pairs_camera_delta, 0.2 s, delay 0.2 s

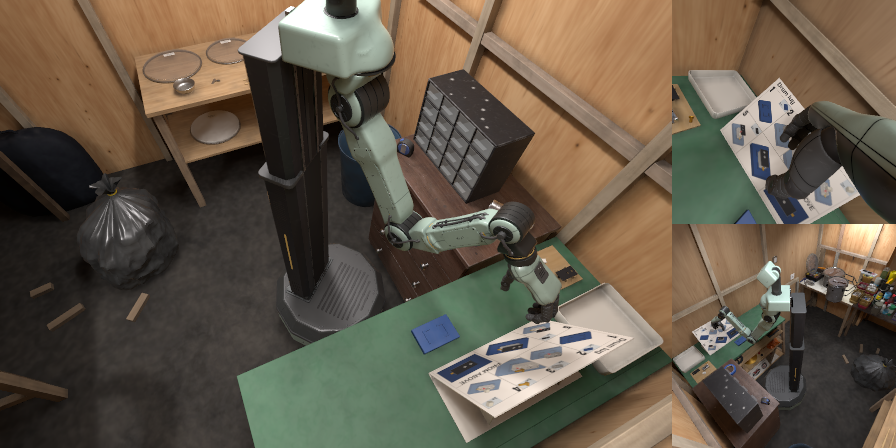R 470 184 869, -1 57 82, 75 55 -37, 61, tips 20 16 149, 27 98 150, 5 93 149, -16 95 145. Base. Camera 1103, 1 -56 -83

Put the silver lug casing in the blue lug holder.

position x=+0 y=+0 z=+0 grip=+21 thumb thumb_x=+0 thumb_y=-28 thumb_z=-1 index index_x=-8 index_y=+28 index_z=-2 middle middle_x=+3 middle_y=-41 middle_z=-59 ring ring_x=+3 ring_y=-47 ring_z=-64 | base forward=+0 left=+0 turn_left=+0.0
